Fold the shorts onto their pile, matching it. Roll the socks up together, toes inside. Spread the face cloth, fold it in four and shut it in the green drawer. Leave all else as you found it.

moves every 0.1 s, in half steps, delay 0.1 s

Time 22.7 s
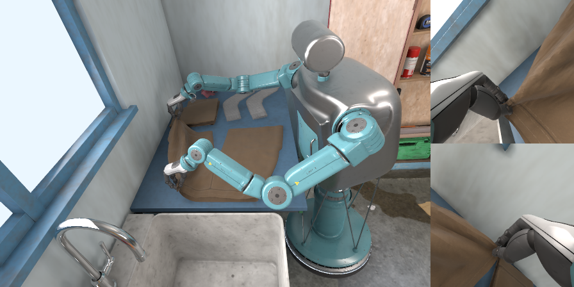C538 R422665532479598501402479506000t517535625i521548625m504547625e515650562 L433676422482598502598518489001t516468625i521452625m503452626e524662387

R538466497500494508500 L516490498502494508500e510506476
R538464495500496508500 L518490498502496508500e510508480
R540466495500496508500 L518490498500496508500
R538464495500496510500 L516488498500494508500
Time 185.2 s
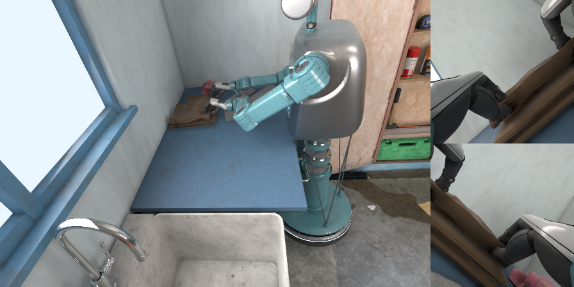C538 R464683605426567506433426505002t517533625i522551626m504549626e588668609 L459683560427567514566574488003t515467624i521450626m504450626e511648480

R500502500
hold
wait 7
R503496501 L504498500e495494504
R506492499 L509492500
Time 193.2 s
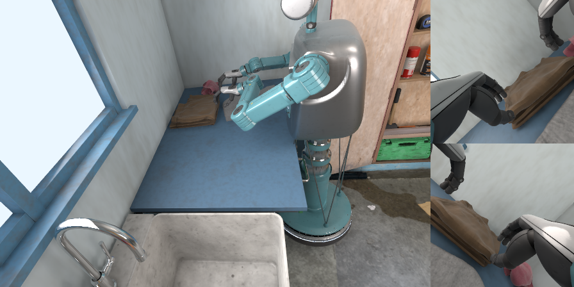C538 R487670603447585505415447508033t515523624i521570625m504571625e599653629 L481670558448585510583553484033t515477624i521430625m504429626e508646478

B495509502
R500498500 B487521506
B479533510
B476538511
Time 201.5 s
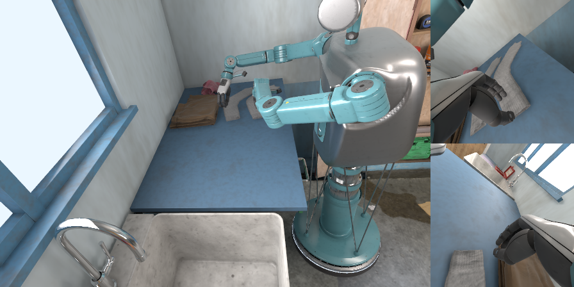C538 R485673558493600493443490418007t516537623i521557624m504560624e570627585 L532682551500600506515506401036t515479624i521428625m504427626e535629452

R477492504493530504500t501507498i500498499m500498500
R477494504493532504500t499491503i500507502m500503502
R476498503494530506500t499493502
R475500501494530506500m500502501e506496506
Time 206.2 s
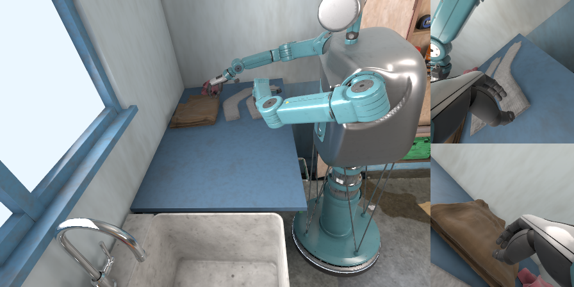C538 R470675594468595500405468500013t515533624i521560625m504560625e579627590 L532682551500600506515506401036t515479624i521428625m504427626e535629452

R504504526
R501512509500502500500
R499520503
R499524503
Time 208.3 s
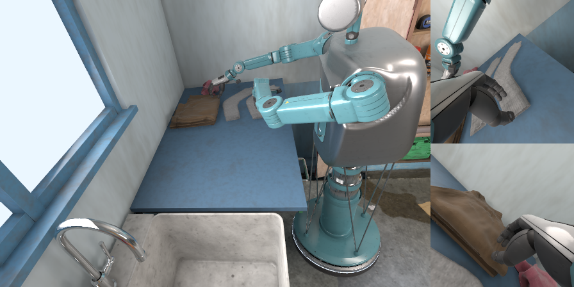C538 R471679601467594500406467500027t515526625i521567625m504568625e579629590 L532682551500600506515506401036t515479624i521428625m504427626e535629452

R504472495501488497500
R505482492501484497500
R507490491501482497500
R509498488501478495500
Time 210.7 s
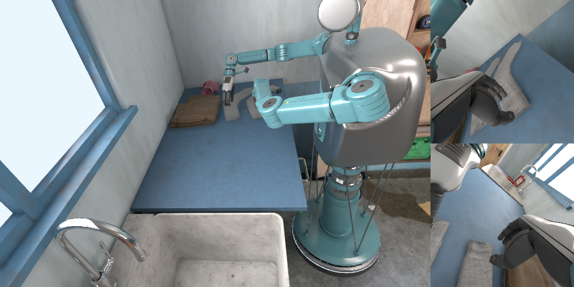C538 R493673564496600494461493408036t515521625i521573625m504572625e571626586 L532682551499600506515506401036t515479624i521428625m504427626e535629452

R504510484505474497500
R504516486505474497500
R503522489504476500500
R501528490504478500500
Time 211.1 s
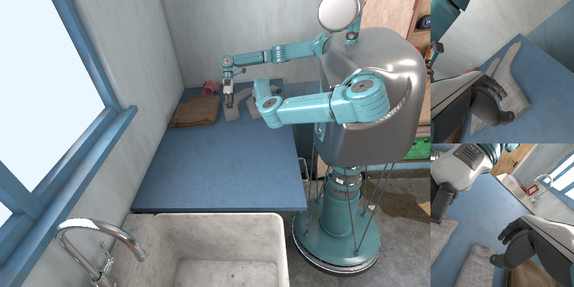C538 R494676560499600497480497402036t515521625i521573625m504572625e566626582 L532682551499600506515506401036t515479624i521428625m504427626e535629452

R502530492506478499500
R502528492504480500500
R500524493504484500500
R500516496502490499500
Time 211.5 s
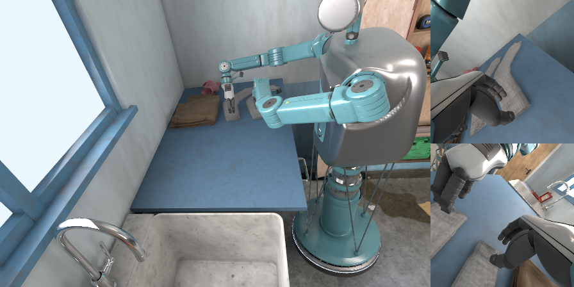C538 R495682558500600500496500400036t515521625i521573625m504572625e562627577 L532682551499600506515506401036t515479624i521428625m504427626e535629452

hold
hold
hold
R497504499503500501500 L498506501
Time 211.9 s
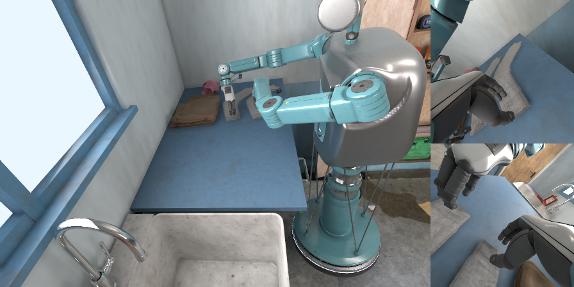C538 R495684558500600501501501400036t515521625i521573625m504572625e560627575 L532682551499600506515506401036t515479624i521428625m504427626e535629452

R495510496 L495512503500502500500
R494514494504500500500 L495518503
R497518495 L495522503
R497518495504500500500 L495522503500502500500
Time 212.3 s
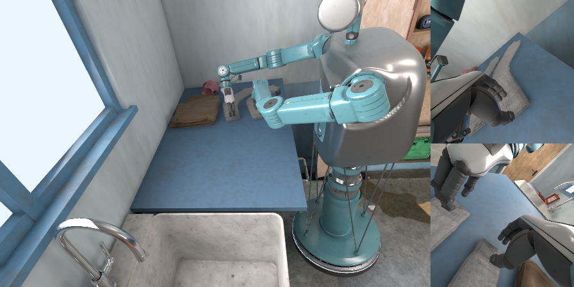C538 R494686557500600504501504400036t515521625i521573625m504572625e559628574 L531685551500600505514505401036t515479624i521428625m504427626e536630453

R498520497 L497522502
R499520498503500501500 L498522501
R500522500 L500522500
R500520500 L500520500
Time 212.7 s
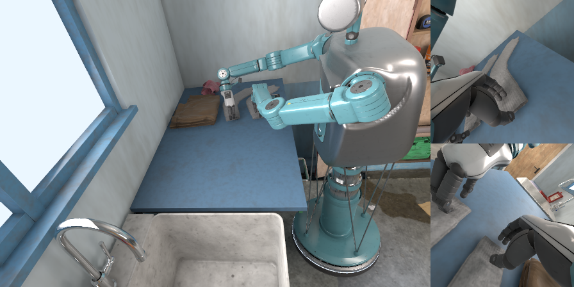C538 R493690557500600506501506400036t515521625i521573625m504572625e558629573 L530690552500600505513505401036t515479624i521428625m504427626e538632454

R500518500 L500516500
L500510500
hold
hold
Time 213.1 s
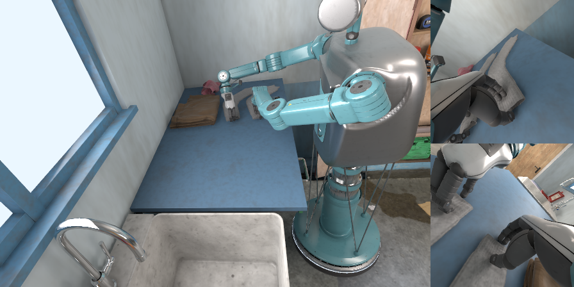C538 R494693556500600506501506400036t515521625i521572625m504572625e558630571 L530693552500600505513505401036t515479624i521428625m504427626e539634455

Lt501500500
R498502501t500504500i500498500m500497500 Lt501497500i500503500m500503500
R499502503t500507500i500496500m500495500 L499502503503500501500t501495500i500505500m500506500
R499502505m500495500 L499502505i500505500
R500504507503500501500t500505500i500496500m500495500 L499502505503500501500i500505500m500506500
R500502507t500505500i500496500m500495500 L500502507504500500500t500496500i500505500m500506500
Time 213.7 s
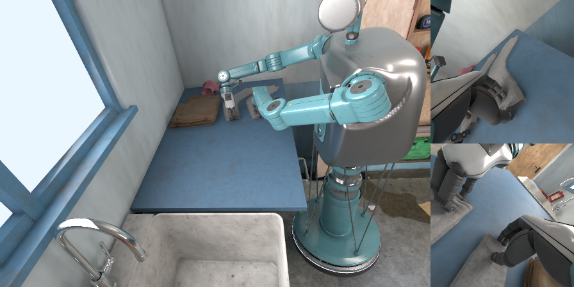C538 R493693557500600506501506400026t515527625i521569625m504568625e558630571 L530693553499600507513507401028t515475624i521432625m504432626e539634455

R500502507504500500500i500496500m500495500 L500502507504500500500i500505500m500506500
R500504507504500500500t500504500i500496500m500495500e499492503 L498504508504500500500t500496500i500505500m500506500
R500504504504500500500t500505500i500496500m500495500 L498504508505500501500t500496500i500505500m500506500
R500504507504500500500t500505500i500496500m500495500 L499504505505500501500t500496500i500505500m500506500
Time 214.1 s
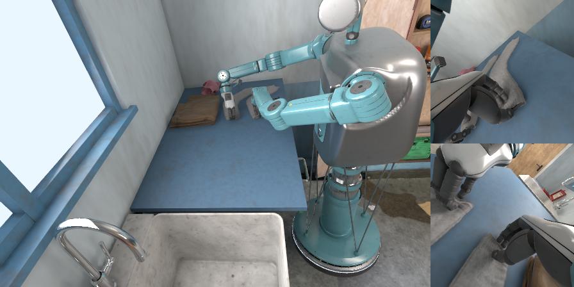C538 R493693558500600509501509400017t515532625i521566625m504562625e558629572 L530693554499600510513510401019t515473624i521438626m504439626e540634455

R500504507507500500500t500505500i500496500m500495500 L500504507505500501500t500495500i500506500m500506500
R500504504509500499500t500505500i500496500m500494500 L498504508508500502500t500495500i500506500m500506500
R500504504509500499500t500505500i500496500m500494500 L499504510512500500500t500495500i500506500m500506500
R499506503510500501500t500505500i500496501m500494500 L498504508513500502500t500495500i500506499m500506499
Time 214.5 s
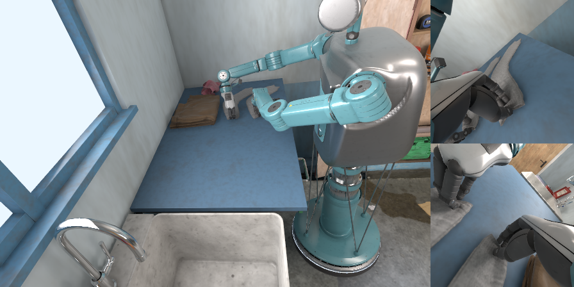C538 R493693559500599513501513401006t515537625i521561625m504556626e558629572 L530692556498599515513515402008t515468624i521445626m504447626e540635455

Rt500506499i500496500m500494499 L499504505508500502500t500495500i500506499m500506499
R501506502504500500500t500507499i500496500m500494499 Lt500495500i500506499
Ri500494500m500494499 L498504501t500495500
Rt500503500 Lt500494500
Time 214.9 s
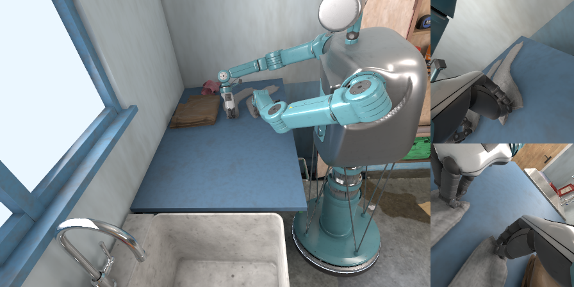C538 R493693559500598517501517402000t515541625i521556625m504551626e558628573 L530692557497598520512520403000t515465625i521450626m504452626e540637453

Rt500501499i500494500 Lt500496499i500502499
Ri500493499 Lt501482493i499512495m501507496
Rt500511496i500493497m501495497 Lt503468485i497521490m501512494
Rt502527489i499485493m501491495 Lt505459478i496527485m502515492
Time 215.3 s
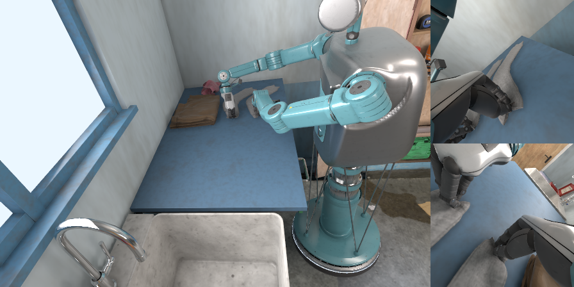C538 R493693559500598518501518402000t515537626i521551626m504548626e558628573 L530692557497598520512520403000t515463625i523451625m504453625e540637453

Rt504540480i498478488m501487492
Rt505545476i497476486m501485491
Li496526485
R500502500
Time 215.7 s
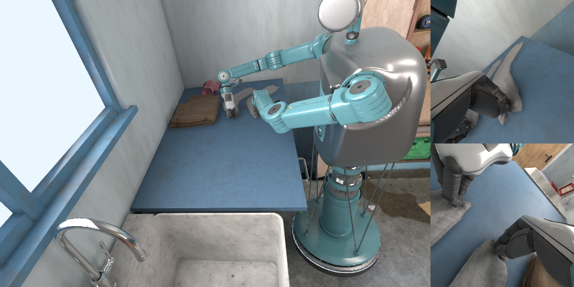C538 R493693560500598518501518402000t514541625i521549625m504548626e558628573 L530692557497598520512520403000t515463625i521452625m504454625e540637453

Lt506460478
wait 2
Lm502512492
R499502498
R498498492 L496500493
R498496485497500499500 L496496486497500499500
R498492480 L496492481495500499500
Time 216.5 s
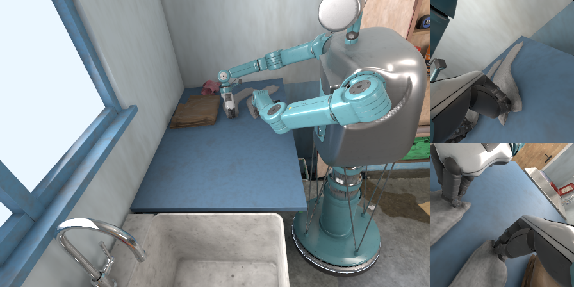C538 R493693559500598518501518402000t514542625i521549625m504548626e558628573 L529692556497598519512520403000t515463625i521452625m504454625e540637453

R498490480496500500500 L496490481495500499500e480488486
R497488483 L496490481496500500500
R497490483497500499500 L498490480496500500500t507469482
R497490483497500499500 L499490482496500498500
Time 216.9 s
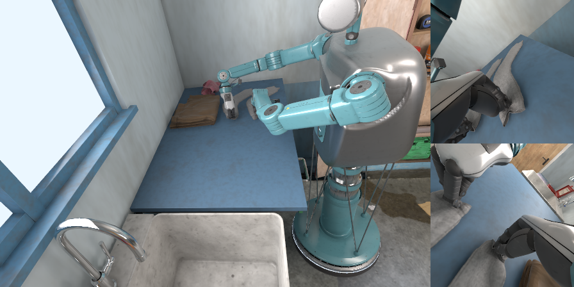C538 R493691555500599515501515401000t514542625i521549625m504548626e558629573 L529690552497599516512516402000t513455622i521456623m504455625e536635450

R498492485 L499492487496500498500
hold
hold
Lt504488496i499505497m501501498
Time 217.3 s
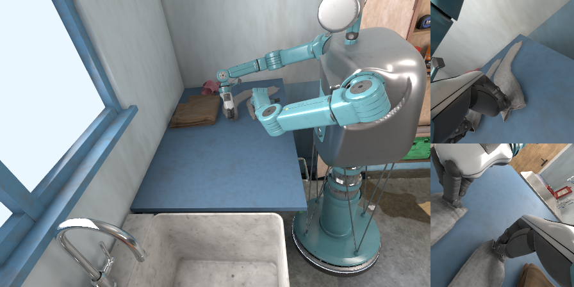C538 R492689552500599514501514401000t514542625i521549625m504548626e558628573 L528689549498599514513514402000t513454622i521456623m504455625e534635447

hold
Lt505479490i498512493m501504496
Lt503488494i499509496m500503498
Lt503484491i498513494m499505497
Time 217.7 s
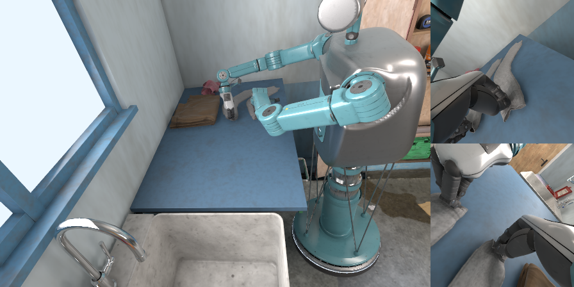C538 R492689552500599514501514401000t514542625i521549625m504548626e558628573 L529689549498599514513514402000t513453622i522452624m504452625e534635447

Lt502490494i499508496m499503498
L501500502t501498498i500503499m499500500
L504502507498500501500t502506500i503498501m500497501
L506506510497500499500t500506501i501497502
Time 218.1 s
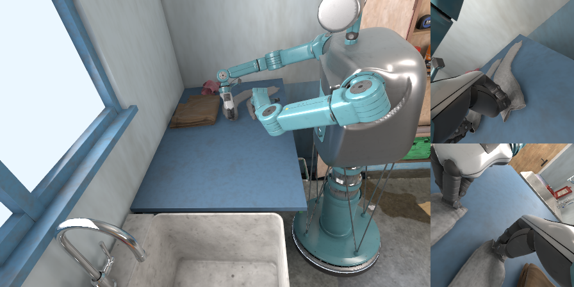C538 R492689552500599514501514401000t514542625i521549625m504548626e558628573 L529689550498599514513514402000t513454621i523452624m502452625e534635448

L503508510496500500500
L502508508496500500500
L502510503497500499500t501497499i500503499m500501500
L501512502t503482492i498515493m501511496
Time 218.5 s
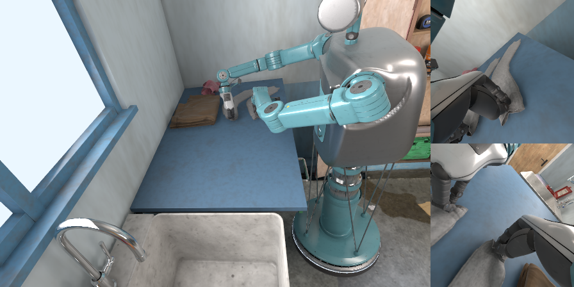C538 R492689552500599514501514401000t514542625i521549625m504548626e558628573 L530691552498599511513511401000t512459622i523451625m502449626e536634451

L501512502t505469483i496523487m502515493
L500510500t507468482i498524486m503515493
Lm503514492
Lt509470483m499516490
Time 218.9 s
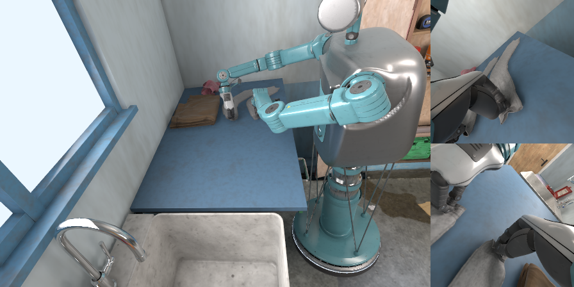C538 R492689552500599514501514401000t514542625i521549625m504548626e558628573 L530692552499599511513511401000t511455620i520458622m506450627e537635452

hold
Lm500517490
R500500496 L500502496t509470484i498519488
R497500488 L497502488
R496502481 L496502481
R497502479 L496502477t509470483
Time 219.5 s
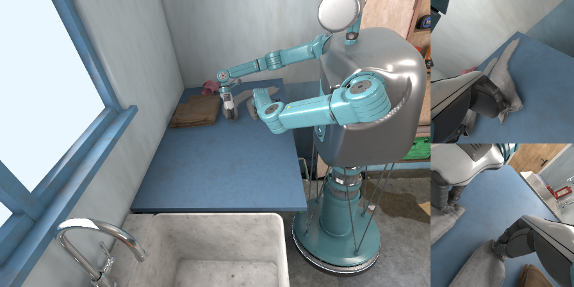C538 R492689551500599514501514401000t514542625i521549625m504548626e558629572 L530692551499599511512511401000t511453621i520458622m504450627e536635451

R497500479 L496502474
R496500477 L495504473
R495502473 L495504473
R495502473 L494502471
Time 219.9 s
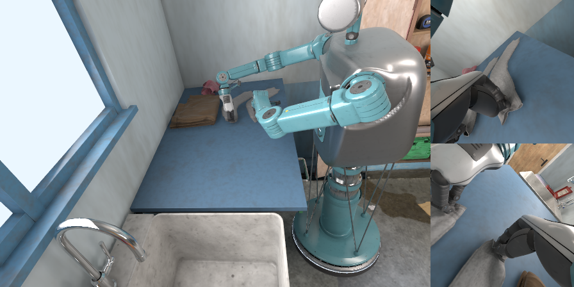C538 R491690546500599514501514401000t514542625i521549625m504548626e557629571 L529692546498599511513511401000t511453621i520458622m504450627e533636445

R495500473498500501500 L494502471
R496500474 L494504471
R496502474 L497504472
R495502475e492494491 L495502473e488496475
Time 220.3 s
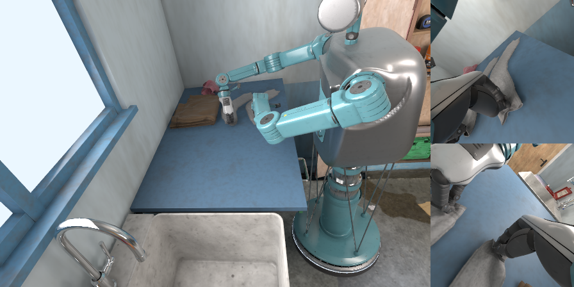C538 R491690540500599514501514401000t514542625i521549625m504548626e556630569 L528692540498599511512511401000t511453621i520458622m504450627e530637439

R496500477 L495504475
R496500481 L496504477
R498502485 L499504482
hold
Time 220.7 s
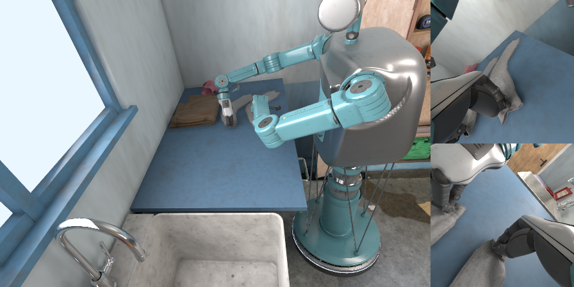C538 R490690535500599514501514401000t514542625i521549625m504548626e554629567 L527692535498599511512511401000t511453621i520458622m504450627e528637434

L498504497
hold
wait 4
R498502501
hold
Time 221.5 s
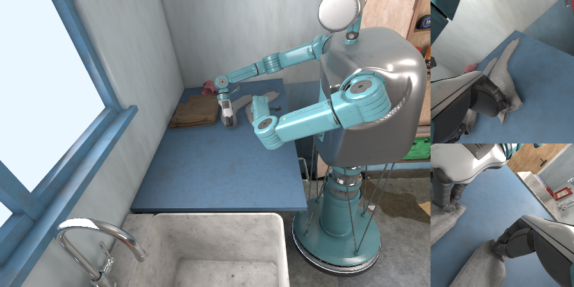C538 R490690535500599514501514401000t514542625i521549625m504548626e554630567 L527692533499599511512511401000t511453621i520458622m504450627e528637433

hold
hold
R496500486500502500500 L498504485
R494500471 L494504471
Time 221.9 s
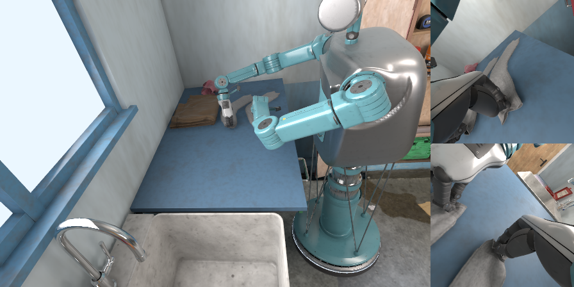C538 R489690534500599514500514401000t514542625i521549625m504548626e554630566 L527692533498599511512511401000t511453621i520458622m504450627e528637433

R493500460500504500500 L492502458
R491500457500506500500 L491502454499502498500
R491500454500506500500 L491504454
R490500452500506500500 L492502451500502500500
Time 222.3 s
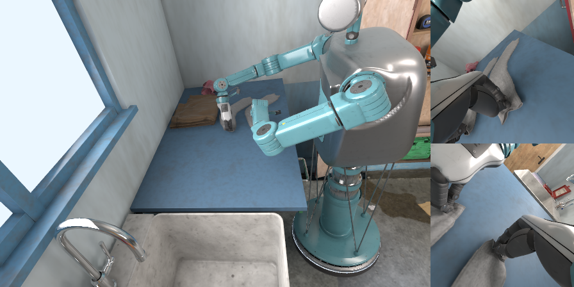C538 R488690526500599514497514401000t514542625i521549625m504548626e552630563 L525692525499599511512511401000t511453621i520458622m504450627e526638425

R491500450500506500500 L490502448500502500500
R489500451500506500500 L490502448499504498500
R488500449500506500500 L490502448
R489500451500506500500 L491502450e492488451
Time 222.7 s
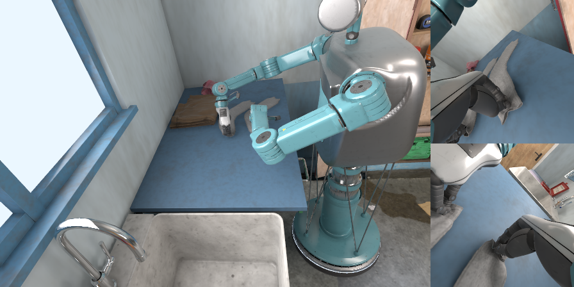C538 R486690515501599514493514401000t514542625i521549625m504548626e550631558 L523692514499599511510511401000t511453621i520458622m504450627e524637414

R491500454500506500500 L492502451500502500500
R491500457500506500500 L491502454
R492500458500504500500 L492502458499502498500
R494500466500504500500 L493502465497502499500
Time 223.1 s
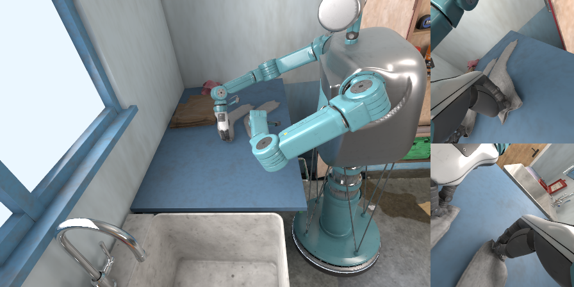C538 R484690505502599514488514402000t514542625i521549625m504548626e547631551 L521692504499599511509511401000t511453621i520458622m504450627e523636404

R496500481 L497502479
R499500494
hold
hold
hold
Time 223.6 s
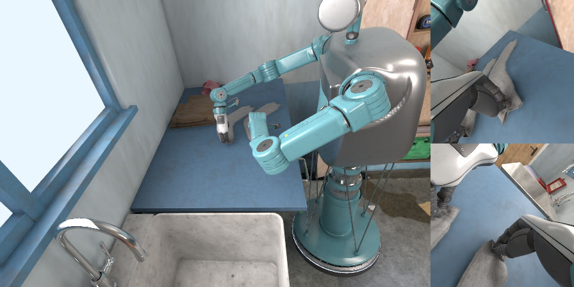C538 R483690502502599514487514402000t514542625i521549625m504548626e546631548 L521692500499599510508510401000t511453621i520458622m504450627e523635400

B501503500
B501512500
B502526500
B504539499
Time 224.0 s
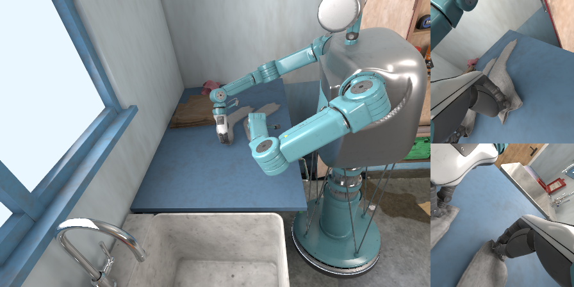C538 R482690499502599513487514402000t514542625i521549625m504548626e545631546 L520692497499600510508510401000t511453621i520458622m504450627e522635398

B505549499
B506556499
B506560499
R499500498 B506560499
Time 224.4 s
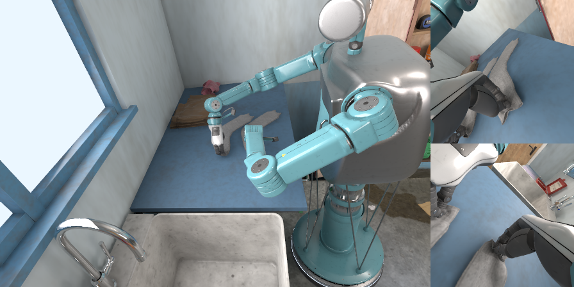C538 R476690477502599514487514402000t514542625i521549625m504548626e540631527 L514692475499599510508510401000t511453621i520458622m504450627e516635379

B505557500
B505550500
B504541499
B503530499
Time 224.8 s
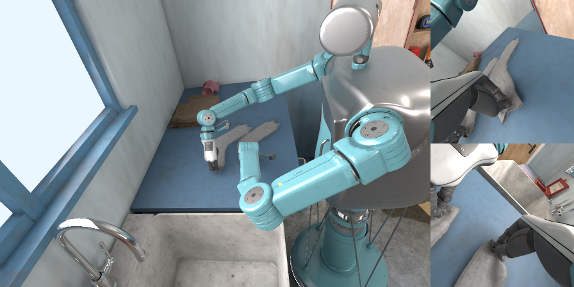C538 R469690453502599514487514402000t514542625i521549625m504548626e533631502 L507692452499599510508510401000t511453621i520458622m504450627e509635354

L501502502500500500500 B501517500
hold
hold
hold
